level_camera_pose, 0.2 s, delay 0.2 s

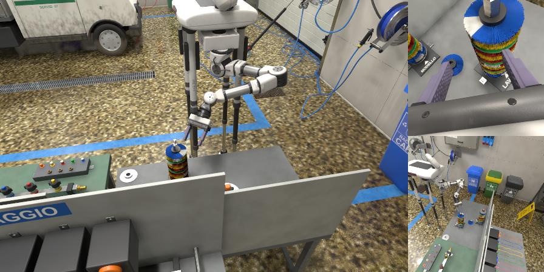R -71 805 916, -39 62 -68, -87 0 50, 72. Base. Camera 1079, -1 65 76, 100 2 0
R482701479461562432413500550072 B500500500

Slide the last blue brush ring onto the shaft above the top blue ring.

R493719469463562431412500547072
